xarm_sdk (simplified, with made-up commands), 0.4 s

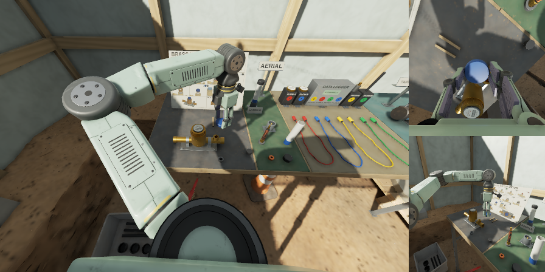R 679 -54 115, 1 0 -100, -83 -56 0, 51. Camera 233 3 521, 65 3 -76, 4 -100 0
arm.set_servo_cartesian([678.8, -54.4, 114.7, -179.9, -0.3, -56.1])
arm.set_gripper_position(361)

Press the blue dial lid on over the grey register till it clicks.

arm.set_servo_cartesian([641.1, 19.3, 151.6, -180.2, 0.2, -40.1])
arm.set_gripper_position(293)
